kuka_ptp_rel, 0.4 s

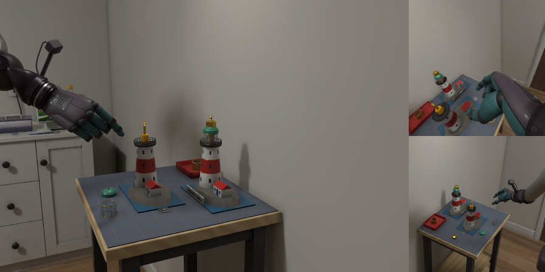R joints -47 26 -61 135 -14 -28 97, 522 -55 189, 66 35 -66, 47 -88 1, 32, tips 15 14 124, 15 79 125, 6 44 74, -10 40 66, -22 39 60. Torso joints 660. Base. Camera 469 -853 346, 31 92 -22, 95 -32 1

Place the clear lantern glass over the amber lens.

PTP_REL {A1 11.85, A2 20.26, A3 10.80, A4 2.59, A5 6.56, A6 -21.63, A7 5.90}
GRIP(32.4)
